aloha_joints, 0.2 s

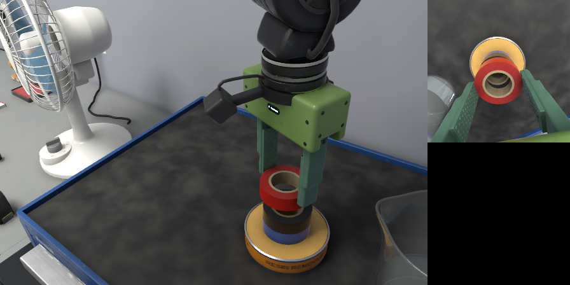R joints 17 29 103 1 48 -17, 776 -216 1064, 0 1 -100, 0 100 1, 60. Torso joints 623. Camera 538 -467 1364, 41 72 -57, 84 -53 -7
[0.295, 0.511, 1.801, 0.009, 0.832, -0.300, 0.58, 0.623]

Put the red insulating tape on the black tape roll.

[0.298, 0.515, 1.793, 0.006, 0.831, -0.300, 0.49, 0.623]
